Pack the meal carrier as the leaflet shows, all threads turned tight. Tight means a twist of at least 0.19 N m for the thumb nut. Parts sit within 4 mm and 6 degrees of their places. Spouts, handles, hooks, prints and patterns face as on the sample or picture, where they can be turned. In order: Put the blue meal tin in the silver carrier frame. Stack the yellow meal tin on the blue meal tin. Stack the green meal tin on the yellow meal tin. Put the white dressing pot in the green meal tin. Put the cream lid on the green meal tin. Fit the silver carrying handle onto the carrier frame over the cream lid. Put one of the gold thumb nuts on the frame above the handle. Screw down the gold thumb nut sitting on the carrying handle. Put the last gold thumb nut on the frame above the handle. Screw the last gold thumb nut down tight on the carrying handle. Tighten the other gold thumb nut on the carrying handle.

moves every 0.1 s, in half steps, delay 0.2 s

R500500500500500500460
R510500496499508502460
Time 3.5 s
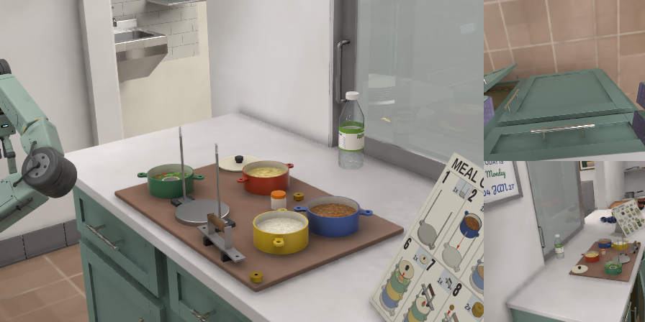C521 R344672699500600500453500588120e390652633

R527500487498520506460
R551498475496538509460
R573496467497556514460
R589490460498568516460
R595486456499572519460
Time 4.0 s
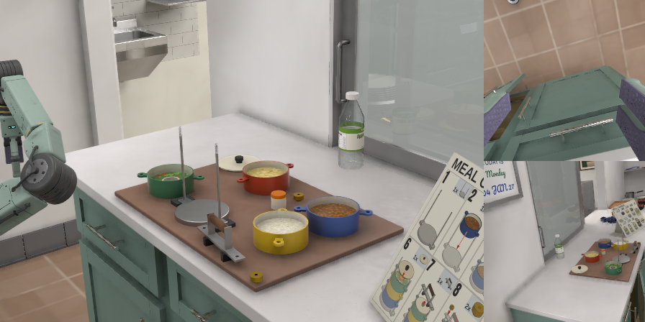C521 R354671694493600499479499598088e392654623

R595478456501572520460e487506413
R593472455503574519460
R593464455506576517460
R588458457507572514500
R590454458510574513500
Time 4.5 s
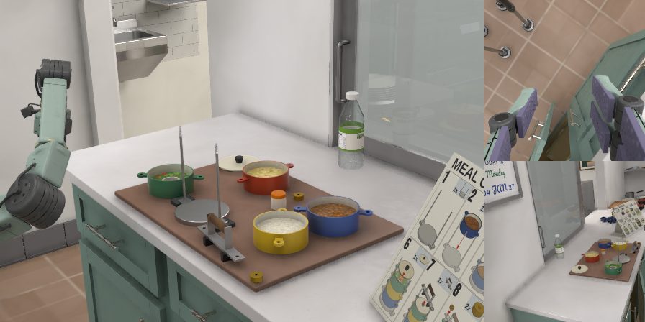C521 R380664682477597513547499588042e388656600

R588452457513574511500
R590450458515574510500e463482447
R590450458516574509500
R589454460517574505500
R594456460518576503500
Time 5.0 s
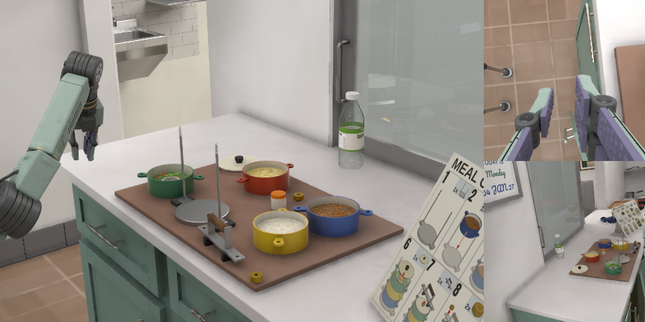C521 R405651670484591539593500537021e379653585

R595458460520574499500
R595460460519574497500e481500477
R597462461517574494500e495512485
R600464460518574492500e504516491
R600468460518572488500e507516494
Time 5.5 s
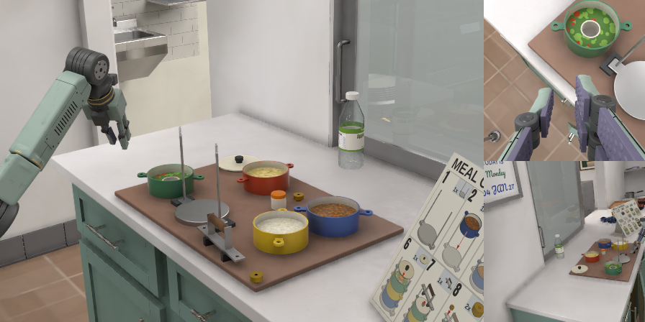C521 R431640658519582554594500467021e373651578

R602474459517574485500e513518499
R602482461514556486500e524524510
R595488467512530485500e525524512
R578494473510512487500e519520507
R552498484504502491500
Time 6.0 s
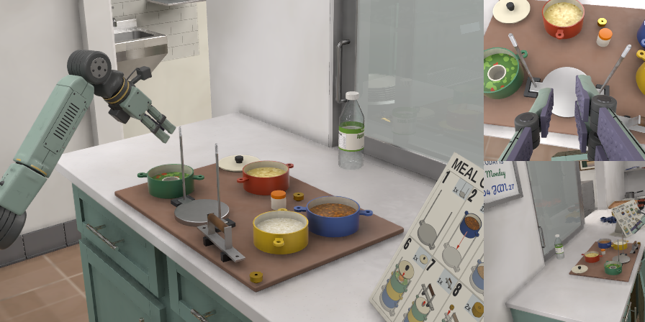C521 R458633647554571546564501423021e377656579

R528500494502500494500
R509500499
hold
hold
hold
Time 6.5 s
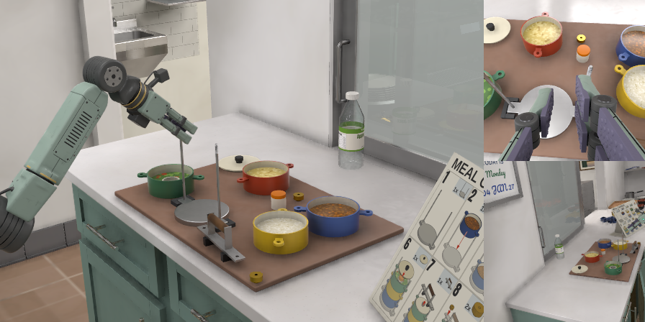C521 R465633644557567547563501423021e379658580

hold
R487510499498504499500
R472518500497512501500
R458528498496518505500
R448534496497520507500
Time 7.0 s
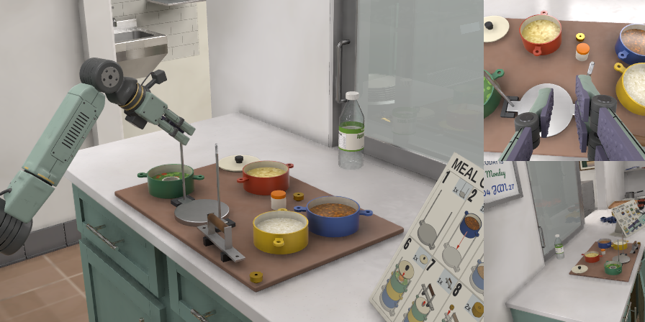C521 R462635644559567544560500420021e377659577

R456530497498516506500
R469518496499512504500
R486508499
hold
hold
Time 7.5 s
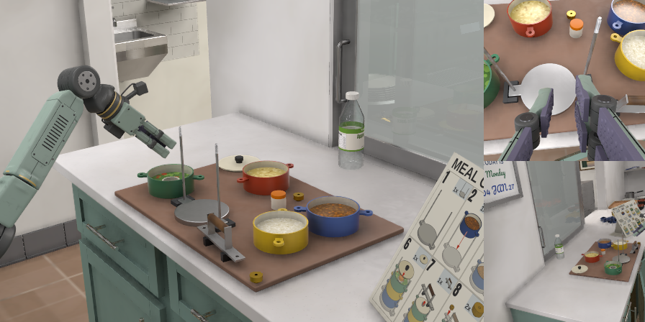C521 R452641644562570535549500413021e372659570

hold
B501499500
B504495500
B508490500
B512485499
B516480499
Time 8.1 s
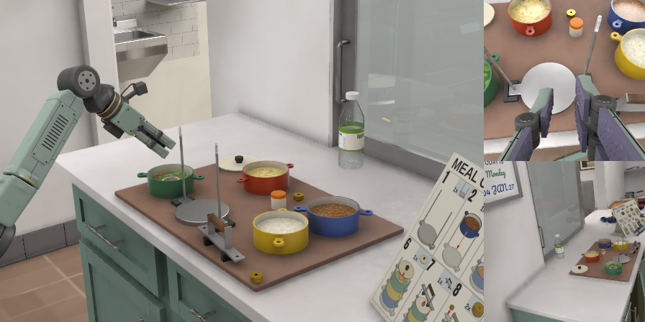C521 R454641643562570535549500413021e375659570

B520476499
B523471499
B526467498
B529465498
B531463498
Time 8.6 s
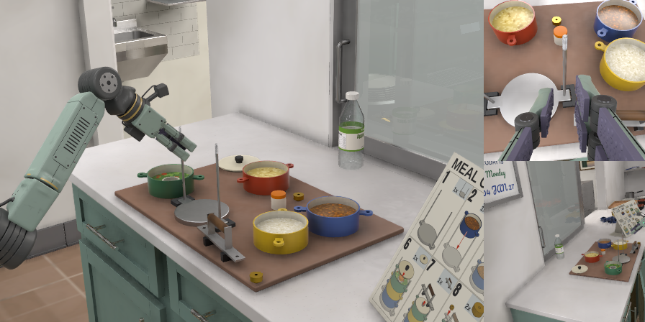C521 R469641636562570535549500413021e391659562

B533460499
B534458498
B534458498
B533458498
B534458498
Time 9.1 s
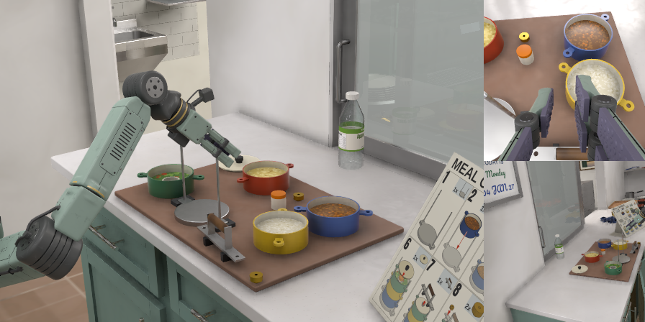C521 R496641623562571534548500412021e417659550

B534459498
B532461498
B529463499
B528465499
B525469499
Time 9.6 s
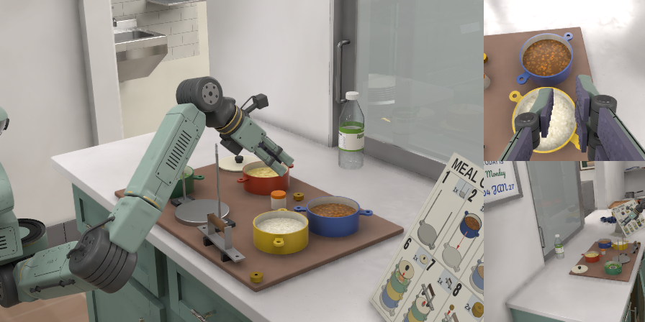C521 R522641611562571534547500412021e443659538

B522473498
B519477499
B515481499
B511486499
B507492500
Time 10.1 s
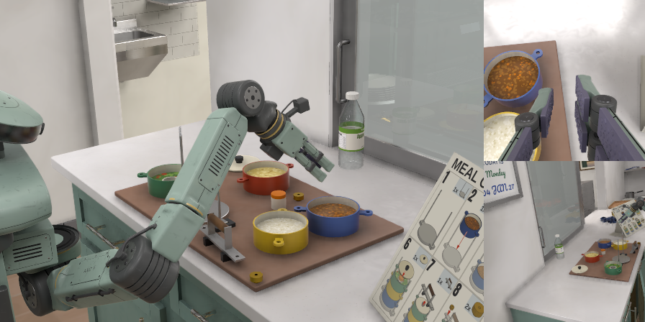C521 R540641602562570534547500412021e459659530

B503497500
R499500502
hold
hold
hold
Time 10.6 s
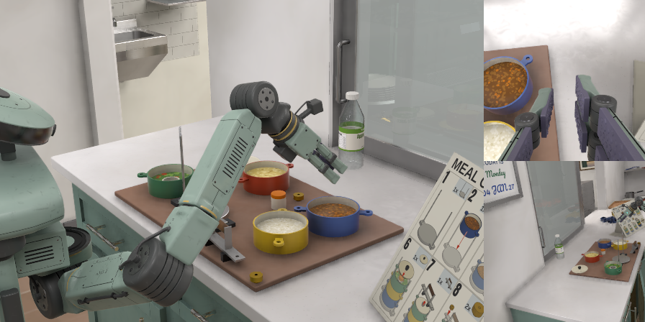C521 R544641600563570533547500412021e462659529

hold
hold
R502506511499504502500
R504512525499512504500
R506520543496518505500e526494533
R505528555495524507500e536496545
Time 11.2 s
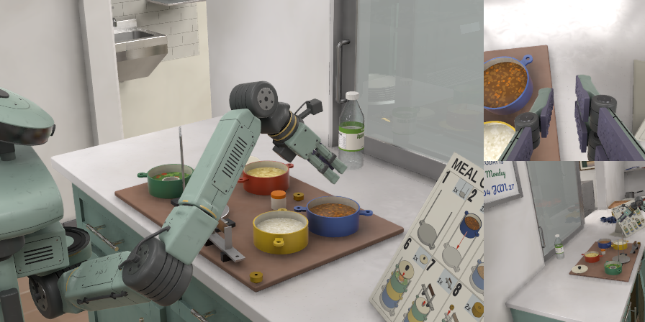C521 R544642602563571532545500411021e463657531

R508538565497530508500
R507542567497532509500e533486561
R505546566498532510500e542500567
R506552560498530510500e537500563
R506556547499528508500e526498552
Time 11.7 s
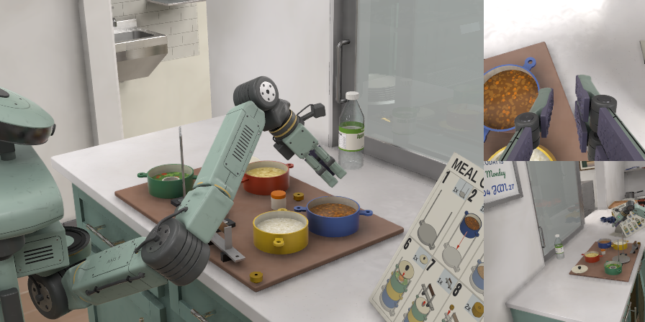C521 R546651618563577513521500402021e473656546

R504552536499526508500
R501540520500518506500
R499528508500510504500
R499514502499506502500
R500504500500502500500
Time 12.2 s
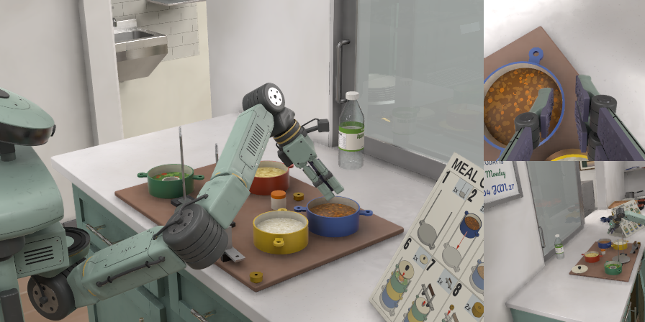C521 R547664628558581499498500400021e477656556

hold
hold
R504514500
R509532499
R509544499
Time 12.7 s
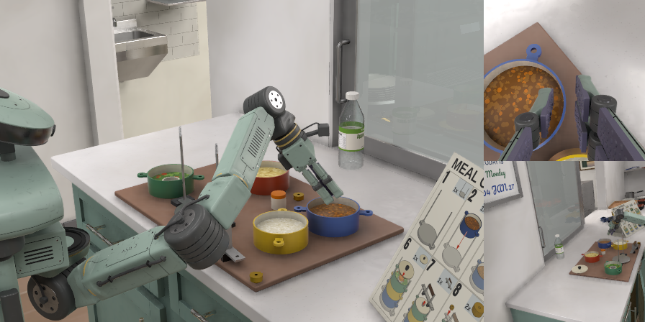C521 R547666628558581498497500400021e478656556

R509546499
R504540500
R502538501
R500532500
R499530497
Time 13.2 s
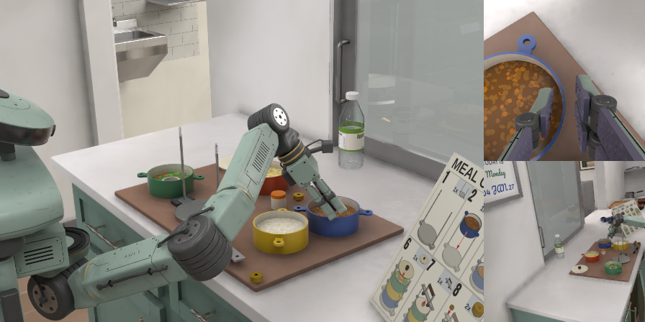C521 R549677628558581498497500400021e479662553

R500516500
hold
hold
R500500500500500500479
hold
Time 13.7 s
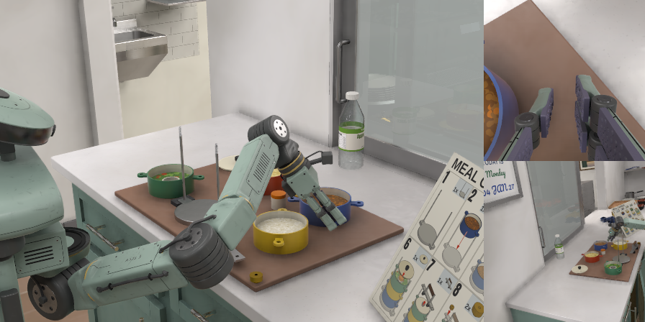C521 R549682628558581498497500400021e479663551

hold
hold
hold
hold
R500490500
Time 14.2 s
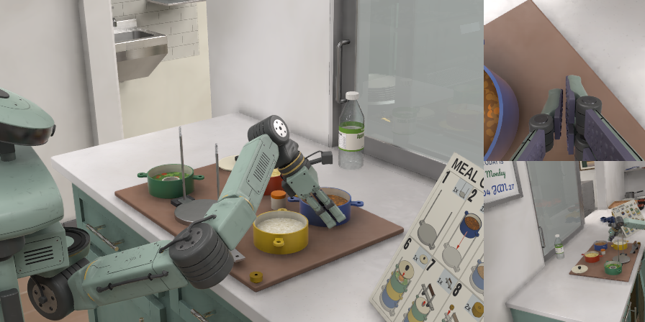C521 R549682628558581498497500400000e479663551

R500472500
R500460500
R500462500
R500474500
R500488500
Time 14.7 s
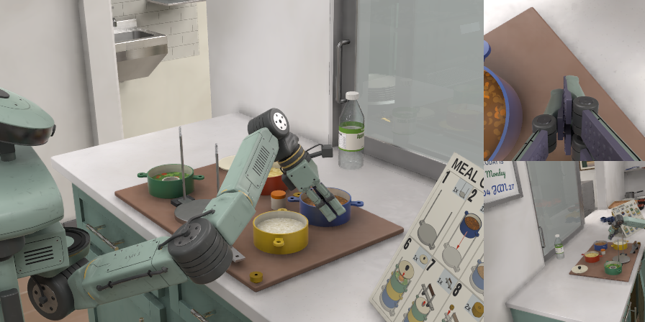C521 R549676628558581498497500400000e479660553

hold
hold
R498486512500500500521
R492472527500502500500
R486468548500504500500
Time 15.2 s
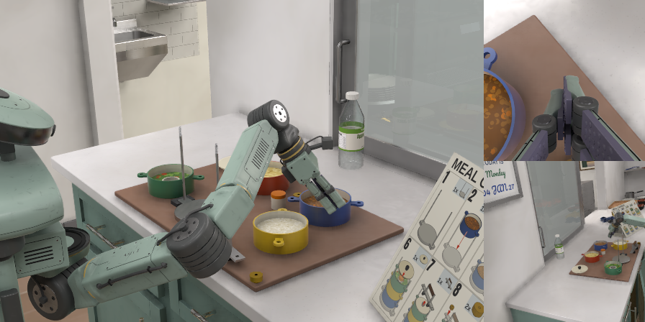C521 R549673628558581498497500400000e478659555

R483476564500504500500
R487496553
R492512533500502500500
R497514514
R499506504
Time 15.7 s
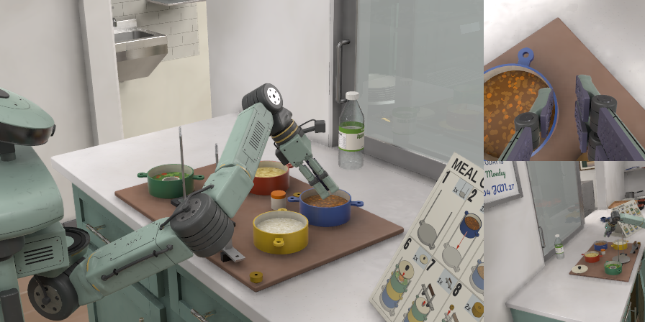C521 R546668641558581496494500400021e480654566

hold
hold
R500512500
R500526500e507518492
R501532498e509522488
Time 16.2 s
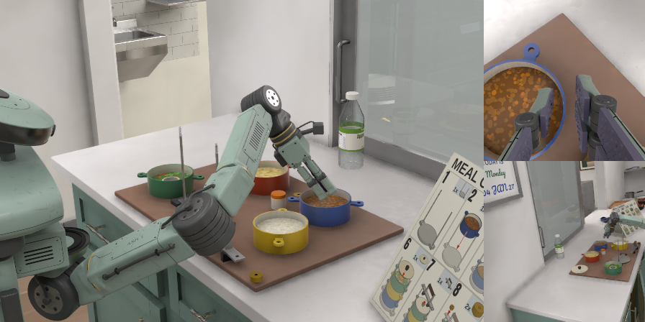C521 R545669642558581496494500400021e480655566

R501532498
R501532498
R500530500
R500526500
R500522500
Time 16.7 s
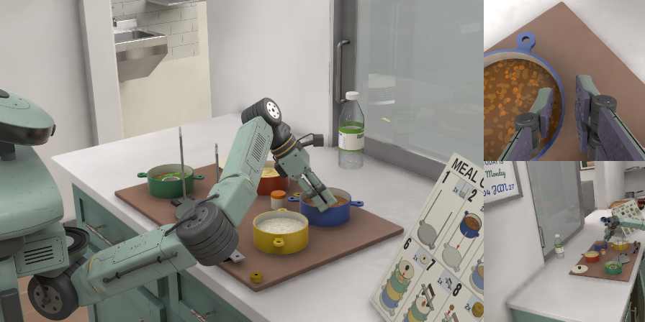C521 R545678641558581496494500400021e482660563

R500514500
hold
hold
R500498500500500500479
hold
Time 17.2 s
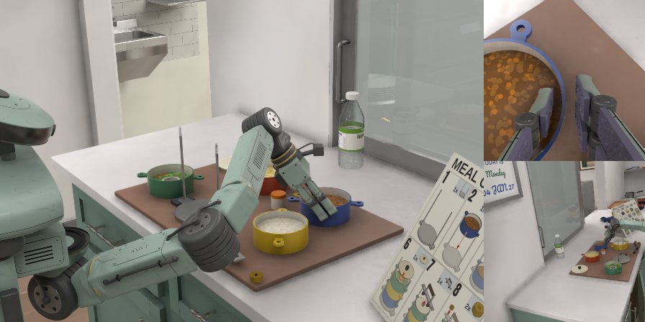C521 R545682641558581496494500400021e483661563

hold
hold
hold
hold
hold
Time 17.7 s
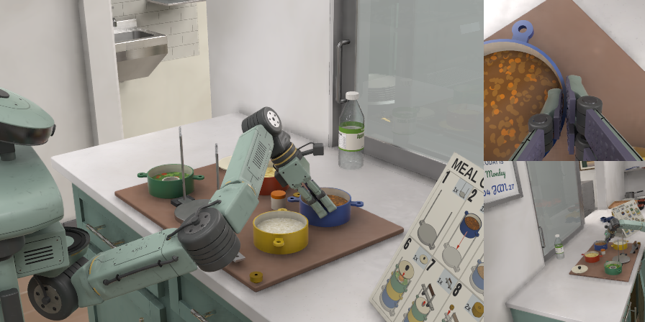C521 R545682641558581496494500400003e483661563

hold
R500498500
R500482500
R500464500
R497456501
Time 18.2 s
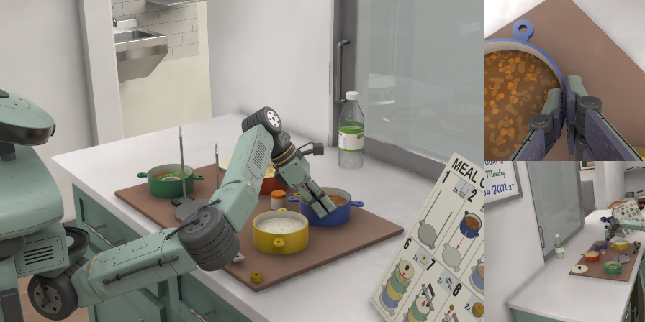C521 R545682641558582495494499400003e482660563

R496458500503500497500
R498474499
R500488500
hold
hold
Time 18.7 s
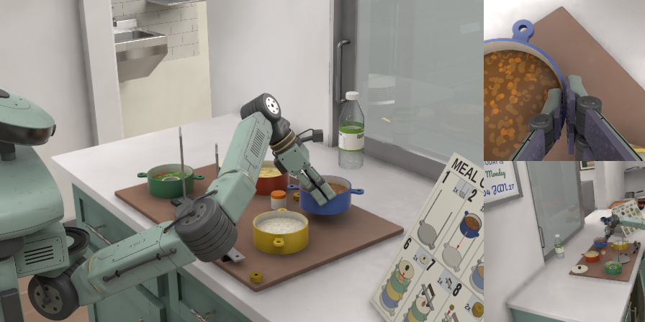C521 R545673641558581496494499400003e481657565

R496492505504494500500
R491486512504488500500
R485478518503478499500
R480474525503470499500
R479470528503466499500
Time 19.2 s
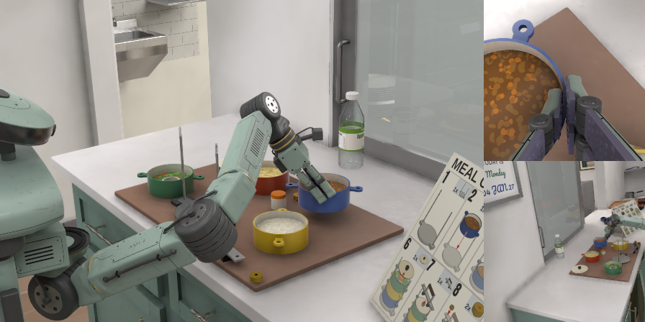C521 R544672643558581500500500400003e481657564

R478468530503464499500
R476466530502464501500
R476466530502464501500
R476466530503464499500
R478468526503464499500
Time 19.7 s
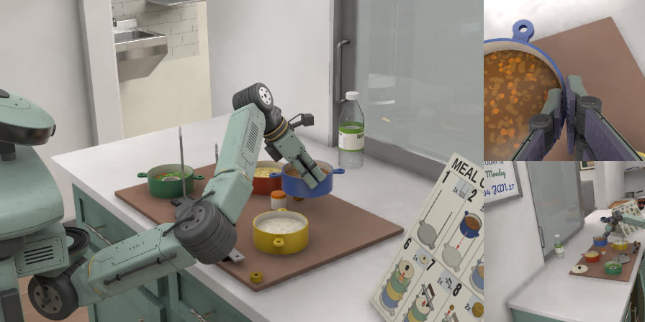C521 R539664651555581519533500406003e481657564

R478466526503462499500
R476468525502464501500
R473468526502464501500
R471470526502464501500
R471470526503464499500
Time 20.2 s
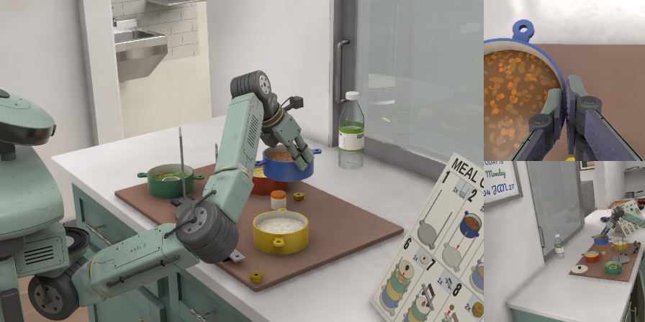C521 R532656658545581537563500423003e482658566

R470470523503466499500
R469470525502464501500
R469470525502464501500e509500533
R470470523502464501500
R469470521502464501500
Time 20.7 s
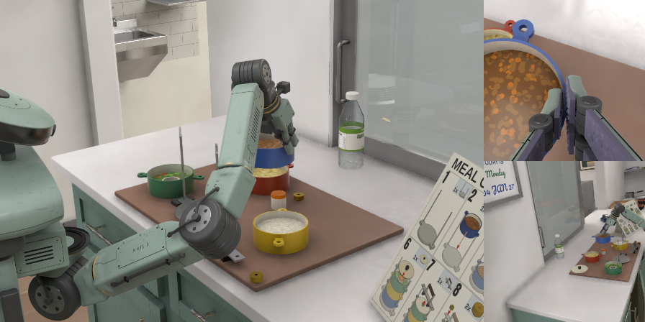C521 R524648665530581550586499449003e483659572

R469470521500464500500
R469470521500466500500
R467470520502466501500
R464470517502464501500
R462472516502464501500
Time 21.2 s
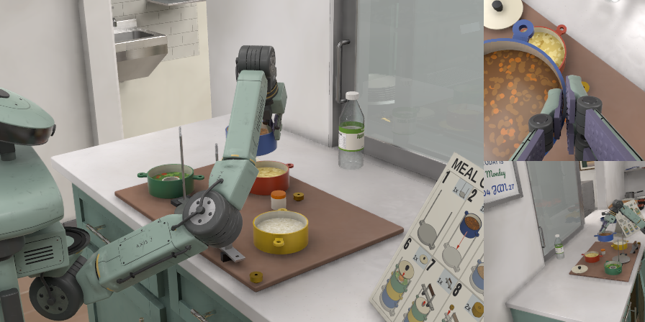C521 R516641671512581557598498481003e484657580

R461474513501464503500
R460478511499464502500
R456480509500464500500
R455486507500466500500
R456490503501464503500
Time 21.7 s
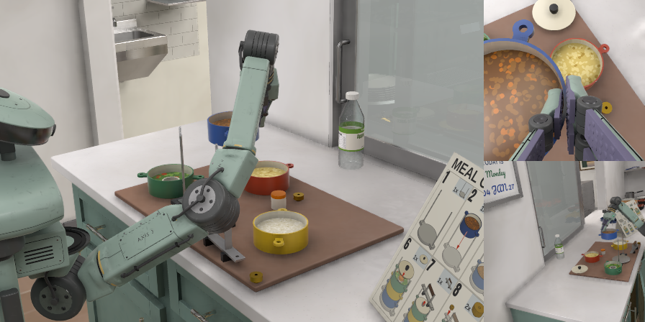C521 R505635675492581558599498517003e482654589

R455494500501464503500
R453498500499464502500
R452502497497464501500
R455506496499464502500e500502517
R458508493499466502500e499498504
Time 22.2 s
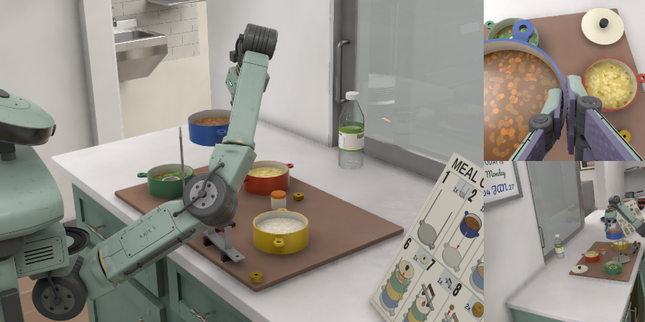C521 R493634676474581552587497549003e482655595

R464508493499470502500e498494499
R474506495499478502500e498492499
R482504496499486502500e498494499
R492500497499494502500e499494504
Re499494504
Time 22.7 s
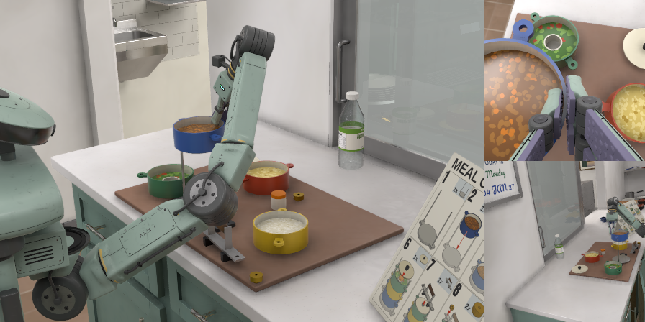C521 R484636675461581543571497571003e482654595

R498498499497500503500
hold
R501498498497500503500
hold
hold
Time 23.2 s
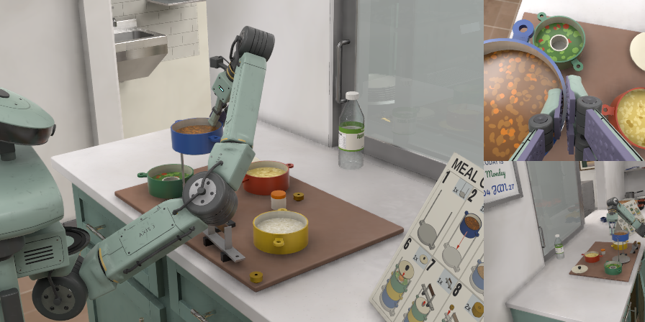C521 R483637675460581542570498572003e482654595

hold
Re492484486
R498496499e484470475
Re478464473
Re477466476
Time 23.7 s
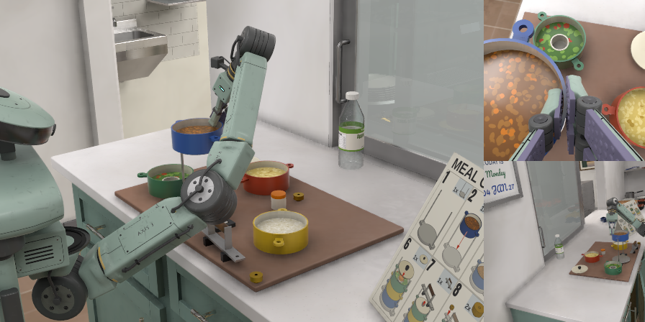C521 R483637675459581541570499572003e481651592

Re478468479
hold
hold
hold
R501506498497500503500
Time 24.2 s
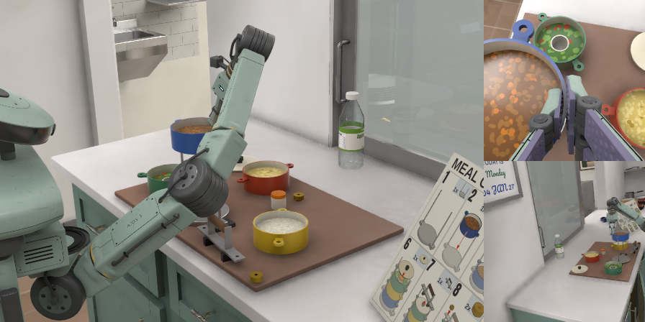C521 R483636675459581541570498572003e477645588

R499514497
R501516498497500503500e512522502
R501516498e514524503
R498528499
R499544497
